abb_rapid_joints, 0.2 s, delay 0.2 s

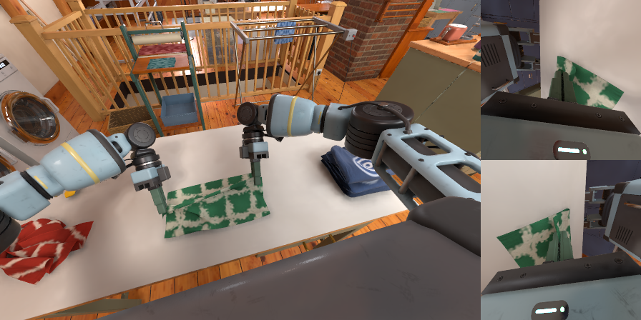R joints 107 23 -100 68 124 -103 -48, 454 -145 861, -71 10 -69, -70 -9 71, 2. L joints 100 25 -88 72 116 -107 -42, 437 142 858, -72 -9 -69, 69 -10 -71, 2. Torso joints 413. Base. Head -15 50. Camera 185 -20 1315, 62 -17 -77, -26 -97 0
T_ROB_R: MoveAbsJ [106.8,23.3,-99.7,67.7,123.8,-103.1,-48.2], vmax, fine, tool0;
T_ROB_R: g_MoveTo 1.8;
T_ROB_L: MoveAbsJ [99.7,25.1,-88.2,72.5,115.9,-107.4,-42.4], vmax, fine, tool0;
T_ROB_L: g_MoveTo 2.1;
Set_torso [412.9];
Set_base [0.0,0.0,0.0];
Set_head [-14.9,50.0];

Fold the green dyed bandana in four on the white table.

T_ROB_R: MoveAbsJ [103.3,12.6,-100.8,43.6,122.3,-110.9,-60.6], vmax, fine, tool0;
T_ROB_R: g_MoveTo 0.0;
T_ROB_L: MoveAbsJ [100.5,15.5,-94.4,51.5,118.1,-111.7,-54.5], vmax, fine, tool0;
T_ROB_L: g_MoveTo 5.4;
Set_base [0.0,-0.1,0.0];
